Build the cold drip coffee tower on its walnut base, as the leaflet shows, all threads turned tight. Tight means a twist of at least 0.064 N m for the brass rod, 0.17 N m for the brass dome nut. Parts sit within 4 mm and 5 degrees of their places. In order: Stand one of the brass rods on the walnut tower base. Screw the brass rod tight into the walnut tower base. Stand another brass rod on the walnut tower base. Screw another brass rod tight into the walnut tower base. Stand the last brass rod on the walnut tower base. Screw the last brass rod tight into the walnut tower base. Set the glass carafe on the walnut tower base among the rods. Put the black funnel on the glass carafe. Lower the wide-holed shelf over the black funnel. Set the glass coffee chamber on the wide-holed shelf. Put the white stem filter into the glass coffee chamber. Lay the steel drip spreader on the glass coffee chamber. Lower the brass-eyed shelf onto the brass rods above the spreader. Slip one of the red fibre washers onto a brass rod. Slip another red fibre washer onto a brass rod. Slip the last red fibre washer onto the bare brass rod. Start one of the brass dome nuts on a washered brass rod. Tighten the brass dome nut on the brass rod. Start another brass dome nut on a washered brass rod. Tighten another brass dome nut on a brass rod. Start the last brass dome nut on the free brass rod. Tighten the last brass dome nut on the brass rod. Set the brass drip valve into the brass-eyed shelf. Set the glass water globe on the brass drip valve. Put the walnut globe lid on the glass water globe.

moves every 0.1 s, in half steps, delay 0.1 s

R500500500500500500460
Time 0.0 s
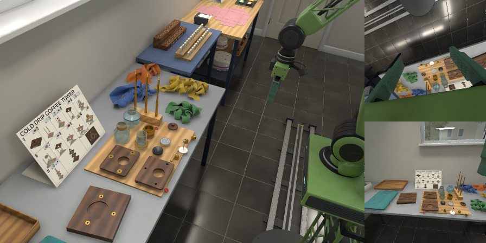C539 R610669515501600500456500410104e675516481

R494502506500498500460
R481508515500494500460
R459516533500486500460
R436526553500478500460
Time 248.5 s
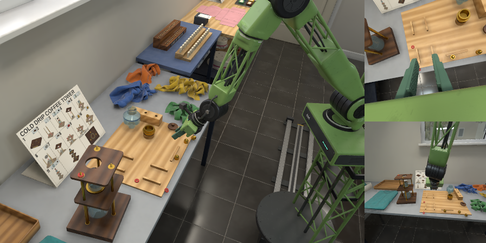C539 R517732512445581520534500594029e590572511

hold
hold
R500516494
R501538486
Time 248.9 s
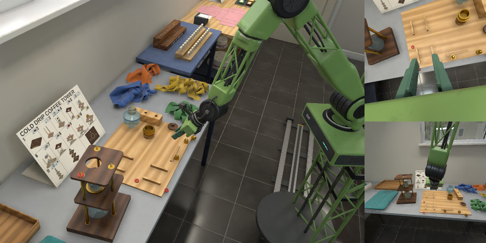C539 R517732512445581520534500594029e590572510

R500572472
R501598462
R503616456
R504624452
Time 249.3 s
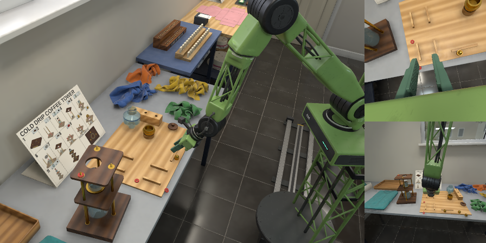C539 R517749505445581520534500594029e582583504

R504626452
R504624452
R503618454
R503606458
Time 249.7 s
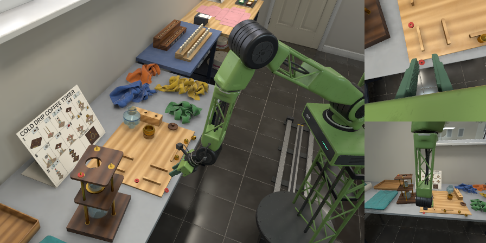C539 R518773496445581520534499594029e570607490

R502580468
R501550480
R501522492
R500506498
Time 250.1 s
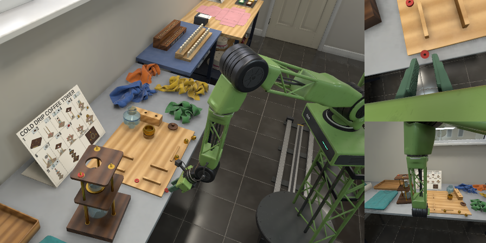C539 R518792489445581520534499594029e565625482

hold
hold
R492512501498498498500
R484524505
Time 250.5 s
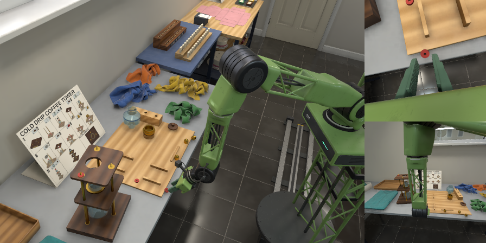C539 R518792489445581520534500594029e565625482

R479530506498498498500
R484528505498498496500
R490518505
R494508504
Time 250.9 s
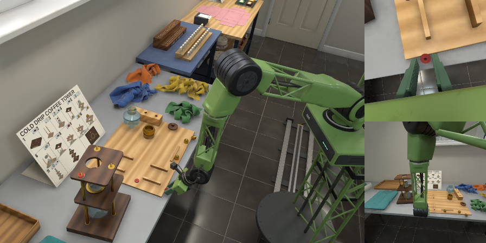C539 R514798490447583518532500595029e561630484

R498504502
R496504502500500500471
R496504502
R498504500
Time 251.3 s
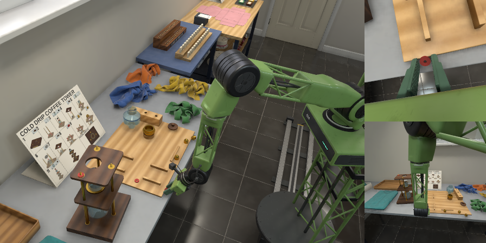C539 R513799491447583518532500595021e561632485

hold
hold
hold
R500488500
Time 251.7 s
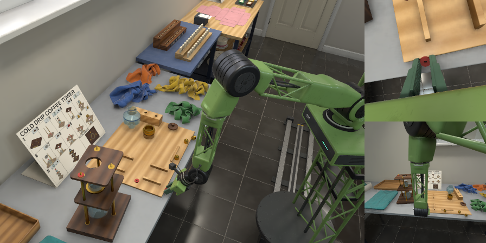C539 R513799491447583518532500595019e560632485

R498468500500502502500
R488444503497514508500
R475428506497530514500
R461420509492546521500
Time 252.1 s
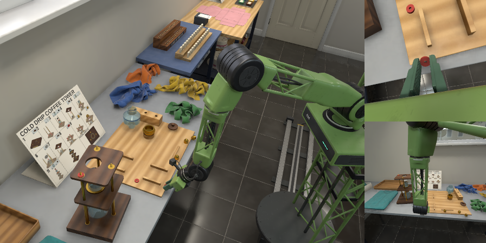C539 R511791491445581521539503592019e563626485

R453418513490558525500
R451420512488564527500
R453422511486566525500
R455426509484564523500
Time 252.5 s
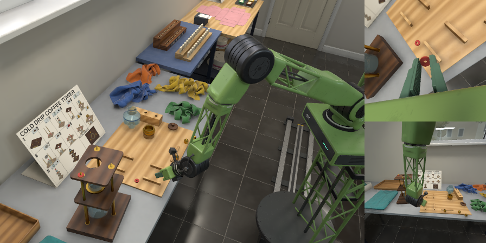C539 R501773494444573539572520566019e568617483

R457428507482564521500
R462428499479564516500
R469428492477564514500
R471428484473564512500
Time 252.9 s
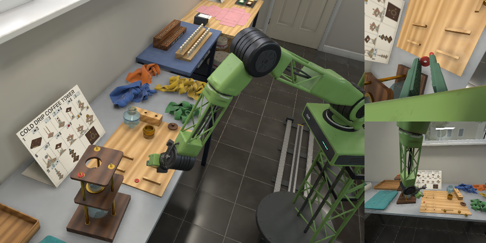C539 R492757494456573553590538521019e571611483

R474430478471562510500
R478430470469560508500
R481430462467560508500
R485430455464560505500
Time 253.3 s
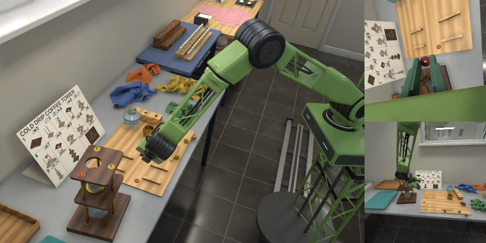C539 R487741489476582552585544470019e573604486

R486432451462558503500
R488430445458556501500
R489428439456554501500
R487428437454550499500
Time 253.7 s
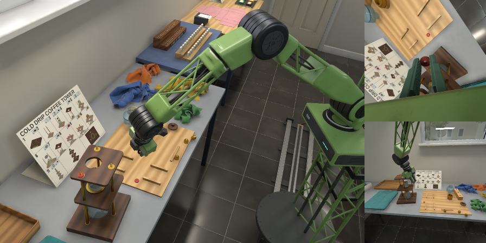C539 R484726477493594532561530426019e575599491

R487432437452544498500
R490446451460532497500
R494464469472522498500
R497486484
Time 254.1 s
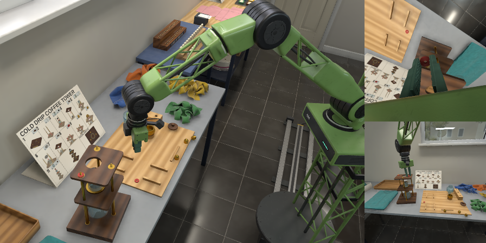C539 R482713466499600506538506408019e577593497

R500496494496502500500
hold
hold
hold
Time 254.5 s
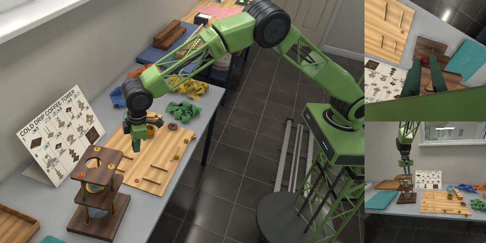C539 R481711464500600500534500406019e577592498

hold
hold
R500502500
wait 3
B501501500
B504508497
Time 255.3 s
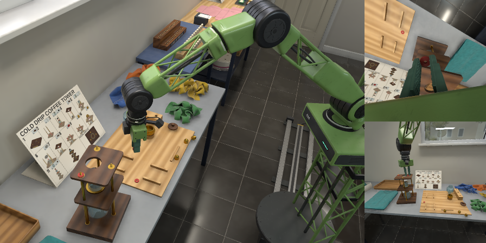C539 R481711464500600500534500406019e577592498

B509521492
B516535486
B520545483
B521551481
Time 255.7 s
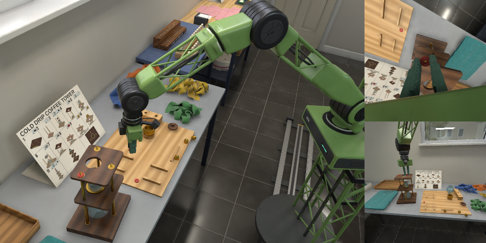C539 R478711462500600500532500405019e572592493

B521551481
B519545483
R500502502 B514535486
B507522491
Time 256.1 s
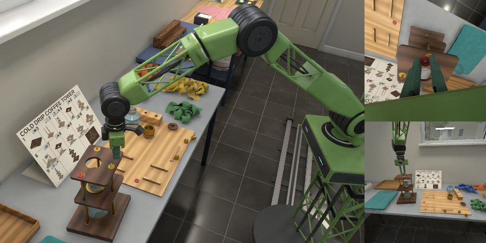C539 R464712453500600500526500404019e562592480

hold
hold
hold
hold
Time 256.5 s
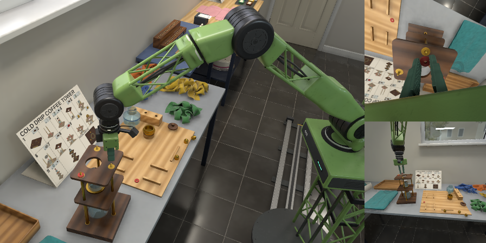C539 R461712452500600500525500403019e559592477

hold
hold
R500516496
R500532494
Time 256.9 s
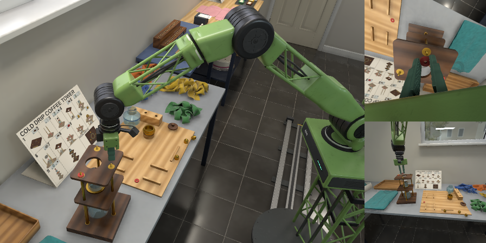C539 R461711452500600500525500403019e559592477

R498540494
R498538498
R500532500
R500526500
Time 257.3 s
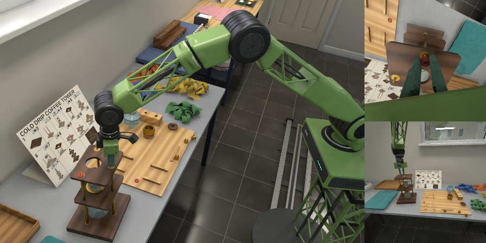C539 R461719451500600500525500403019e557596475

R500516500
R500508500
hold
hold
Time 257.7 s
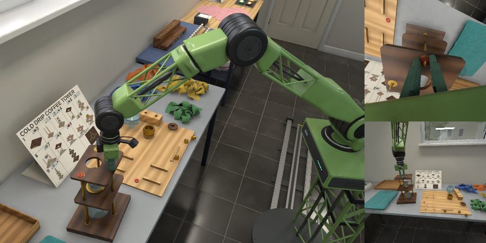C539 R461723451500600500525500403019e556598475

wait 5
R500500502500500500510
hold
R500500500
hold
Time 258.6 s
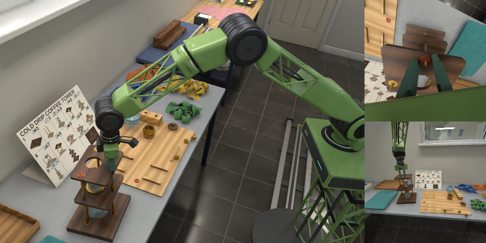C539 R461723451500600500525500403029e556598475

hold
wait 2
R500482500
R502466504
R508454523500502500500
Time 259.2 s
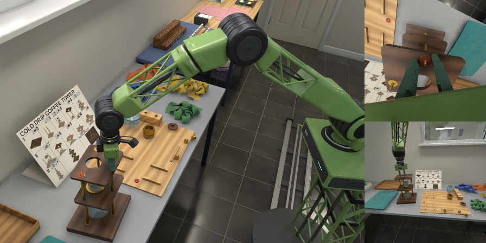C539 R461722451500600500525500403029e556597475

R517454545500506500500
R529468574500510500500
R537486595500510500500
R542500611500512500500
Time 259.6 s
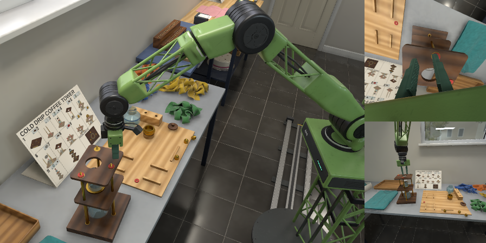C539 R465713460500600500521500402029e561588482

R545506620500514500500
R547516620500514498500
R544530614500514498500
R533562591500510500500
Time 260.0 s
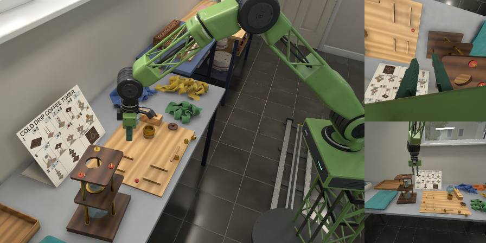C539 R474714485500600500511500401029e565580496

R523588564500508500500
R512604533
R503608510
R502604500502500500500
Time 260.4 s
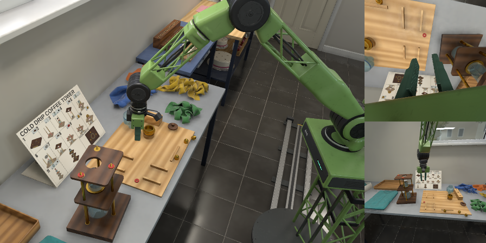C539 R480732500500600499505499400029e560585505

R500604500
R500604500
R500604500
R500604500
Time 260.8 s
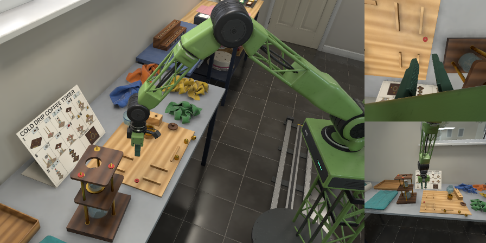C539 R480755500500600500505500400029e551600504

R498604500
R500604500
R500598500
R500574500
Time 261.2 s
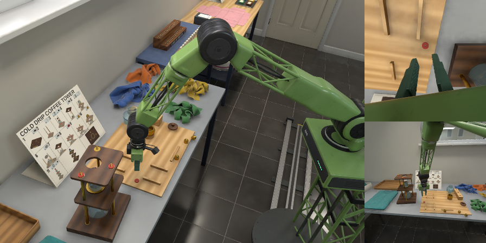C539 R480777500500600500505500400029e542616504

R500548500
R500522500
hold
hold
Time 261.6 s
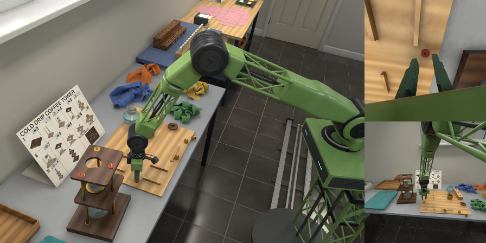C539 R480789500500600500505500400029e538626503

hold
R500516500
R500532500500498500500
R500540500
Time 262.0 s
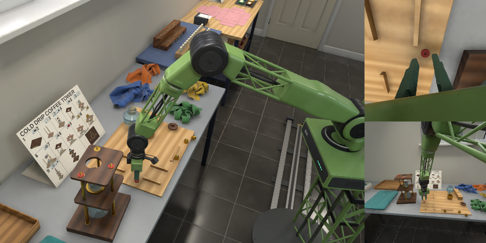C539 R480790500500600500505500400029e537627503

R500536500
R500524500
R500512500
R500506500
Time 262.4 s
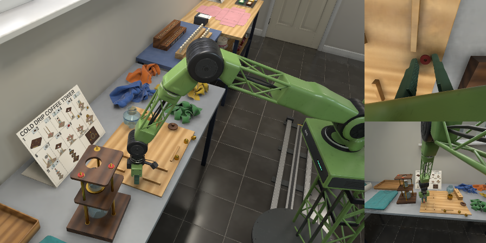C539 R480798500500600500506500400029e535633503

R500506500500500500471
hold
R500502500
hold
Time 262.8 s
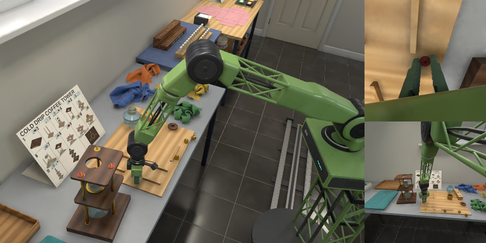C539 R480799500500600500506500400020e535634503

R500502500
hold
hold
R500484498
R500462498
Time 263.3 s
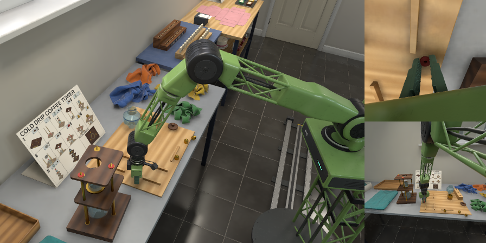C539 R480799500500600500506500400019e535634503

R500430500
R500408502
R502396500
R500394500
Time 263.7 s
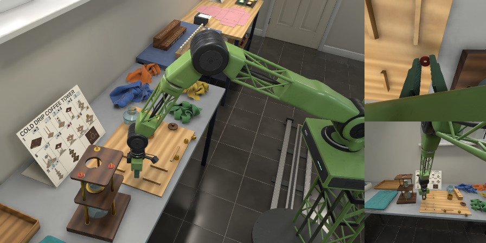C539 R480785500500600500506500400019e539622503

R500394500
R500394500
R500394498
R496394498
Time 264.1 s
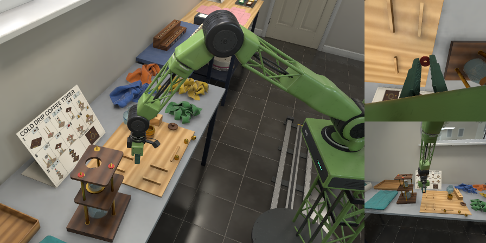C539 R480765500500600500506500400019e547605504

R489396491
R477400482500498498500
R464410469500496498500
R449418460500496500500
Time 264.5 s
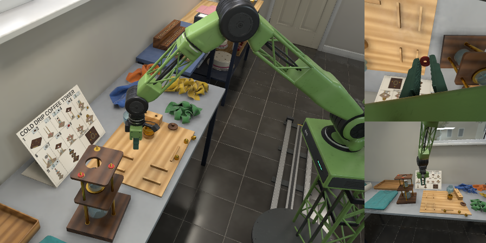C539 R477739498500600500506500400019e556591503

R434428447500496500500
R422432438500494500500
R415436431500492502500
R413436431500492502500
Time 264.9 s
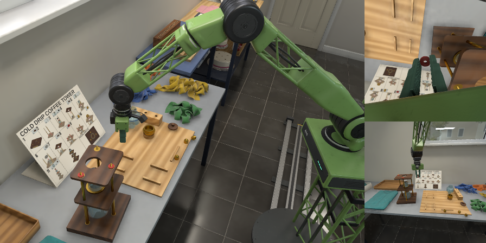C539 R464722487501600500510500401019e556591497

R420444438
R434462447500496500500
R458486467
R479508484498498502500
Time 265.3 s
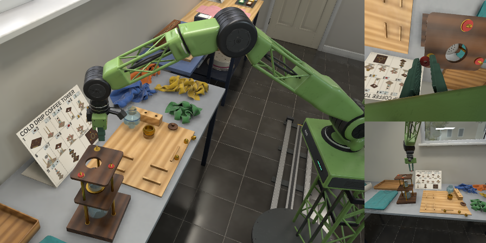C539 R447710474501600501514500401019e551600490

R492510495
hold
hold
hold
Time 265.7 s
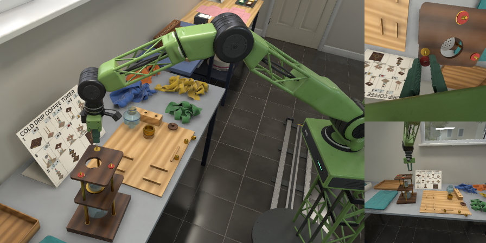C539 R444711472500600500515500401019e550603489

hold
R500516500502500500500
R498532500
R498542500502500498500
R498540500
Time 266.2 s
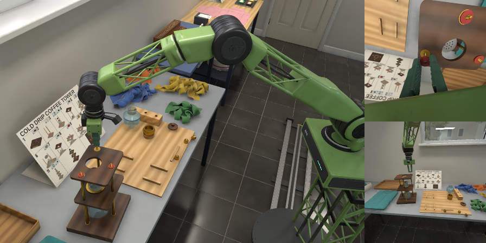C539 R444716472500600501515501401019e549605488

R500532500
R500526500
R500516500
R500510500
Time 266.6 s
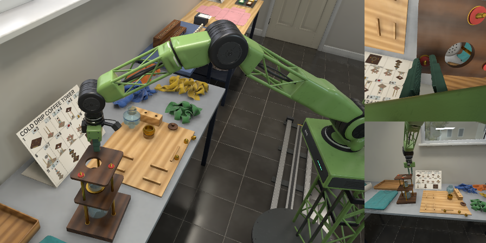C539 R444722472501600501515501401019e547609488

hold
hold
hold
R500500500500500500510
hold
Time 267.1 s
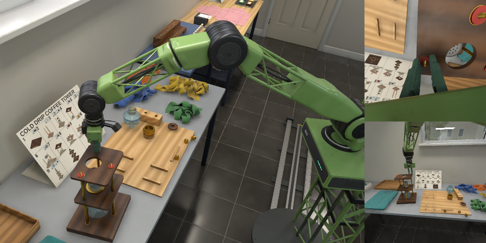C539 R444723472501600501515501401019e547609488

hold
hold
hold
hold
R500486500
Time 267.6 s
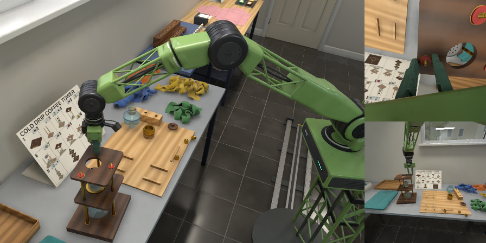C539 R444723472500600501515501401029e547609488

R502468500
R508448507500498500500
R517444517500496500500
R535472541500490500500
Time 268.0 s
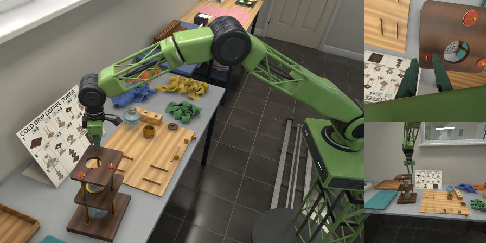C539 R445715473500600501516501401029e549606488

R554508560500486500511
R565540573500482500500
R574556580500480500500
R576562582500480500500
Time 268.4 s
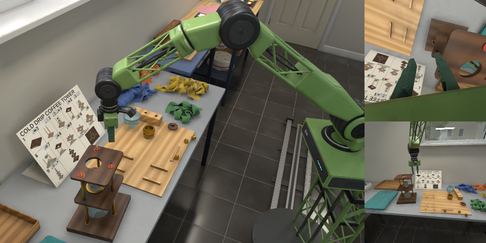C539 R455717484500600501526501403041e554595495

R576564584500480498500
R578564582500480498500
R578564582500480500500
R578564584500480500500
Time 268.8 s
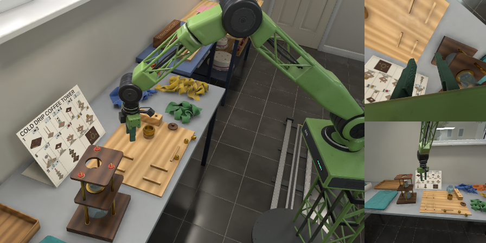C539 R472731502500600501540501408041e557589506

R576564584500480498500
R576564584500480498500
R576564582500478500500
R578564582500478500500
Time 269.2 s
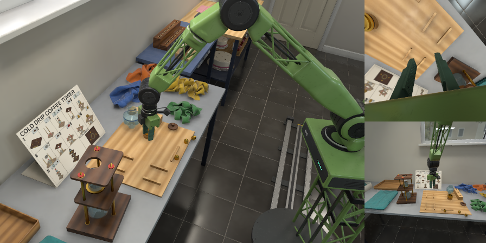C539 R491747523500600500556500417041e558588518

R578564584500480500500
R576566584500480500500
R576566584500480498500
R576564582500480498500
